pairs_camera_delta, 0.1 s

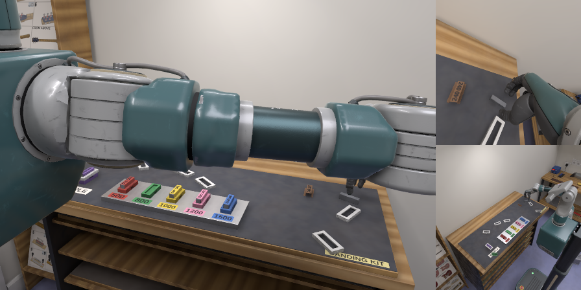R 352 105 835, -2 93 36, 64 -27 72, 38, tips 15 20 124, 24 73 125, 6 73 126, -10 40 66, -22 40 59. Base. Camera 456, 1 -93 -36

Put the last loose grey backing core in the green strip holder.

position x=+5 y=+6 z=+3 rotation rx=-0.2 ry=+1.2 rz=+0.1 grip=+1 thumb thumb_x=+0 thumb_y=-1 thumb_z=+0 middle middle_x=+0 middle_y=+0 middle_z=+0 ring ring_x=+0 ring_y=+0 ring_z=+0 little little_x=+1 little_y=+0 little_z=-1 | base forward=+0 left=+0 turn_left=+0.0
